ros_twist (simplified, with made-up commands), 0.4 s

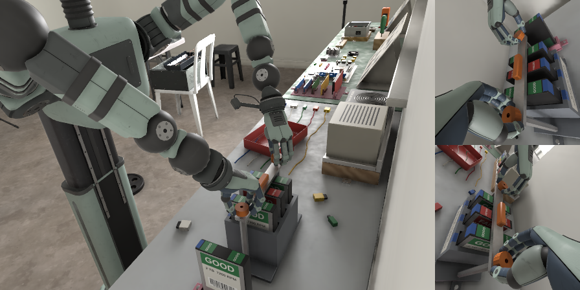R 506 -112 187, -1 0 -100, 56 83 -1, 22, tips 13 21 104, 18 55 105, 3 57 105, -11 54 102. L 507 87 187, -1 0 -100, -65 76 1, 22, tips 12 -22 104, 18 -56 105, 3 -57 105, -11 -52 102. Base. Camera 758 -570 650, -46 73 -51, 87 48 -11

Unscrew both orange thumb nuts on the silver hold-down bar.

right_twist: {linear: {x: 0.001, y: -0.003, z: 0.000}, angular: {x: 0.02, y: 0.00, z: 1.86}}
right_gripper: {position: 0.007}
right_thumb: {thumb_x: 0.000, thumb_y: 0.006, thumb_z: -0.002}
right_index: {index_x: 0.000, index_y: 0.000, index_z: 0.000}
right_middle: {middle_x: -0.001, middle_y: 0.004, middle_z: 0.002}
right_ring: {ring_x: 0.000, ring_y: 0.000, ring_z: 0.000}
left_twist: {linear: {x: 0.003, y: 0.001, z: -0.001}, angular: {x: 0.03, y: 0.01, z: 1.85}}
left_gripper: {position: 0.008}
left_thumb: {thumb_x: 0.000, thumb_y: 0.016, thumb_z: 0.004}
left_index: {index_x: 0.001, index_y: -0.006, index_z: 0.001}
left_middle: {middle_x: -0.002, middle_y: -0.003, middle_z: 0.001}
left_ring: {ring_x: 0.000, ring_y: 0.000, ring_z: 0.000}
cmd_vel: {linear: {x: 0.000, y: 0.000}, angular: {z: 0.000}}
